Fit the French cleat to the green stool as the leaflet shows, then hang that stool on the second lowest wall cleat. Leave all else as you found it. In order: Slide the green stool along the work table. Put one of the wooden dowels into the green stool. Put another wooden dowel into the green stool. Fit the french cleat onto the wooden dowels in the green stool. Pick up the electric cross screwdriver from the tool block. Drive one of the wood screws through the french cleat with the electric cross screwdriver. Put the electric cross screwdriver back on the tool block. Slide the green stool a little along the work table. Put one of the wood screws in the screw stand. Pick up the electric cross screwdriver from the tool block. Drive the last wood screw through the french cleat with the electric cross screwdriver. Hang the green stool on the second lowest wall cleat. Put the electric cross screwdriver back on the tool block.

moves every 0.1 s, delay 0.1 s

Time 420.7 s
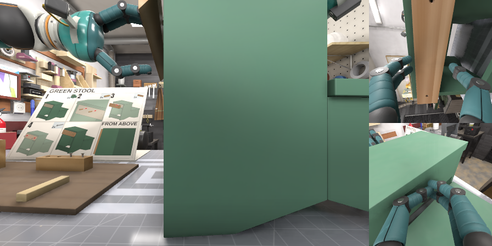C500 R544460332432546557564500577000t500498642i512503646m488501646e610474243 L482464328599510509490599499076t500548646i512454647m488454647e367476276 E525500

L496514501501501494500
L499515501500502493500
L501514501500502494500
L503508501
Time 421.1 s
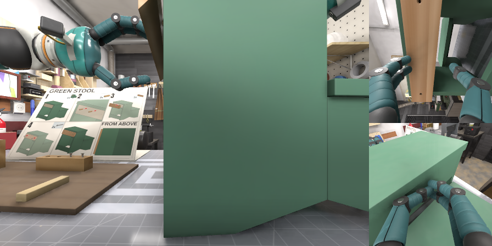C500 R544460332432546557564500577000t500498642i512503646m488501646e610474243 L482470328600501507499600500077t500547646i512454647m488454647e368486277 E525500

L504503501501500499500
R492500500 L504501500
R491500500 L504500500
R490500500 L506500500
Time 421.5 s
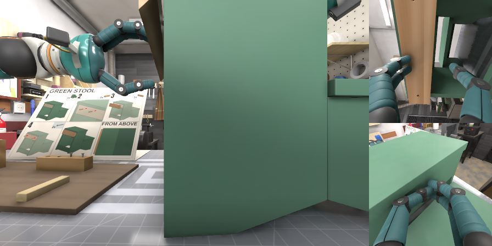C500 R544460332432546557564500577000t500498642i512503646m488501646e610474243 L484470329600500507500600501077t500547646i512454646m488454646e368488278 E525500

R489500499 L507500500
R487500499 L508500500m500500501
R486500500 L509500500
R485500500 L510500500
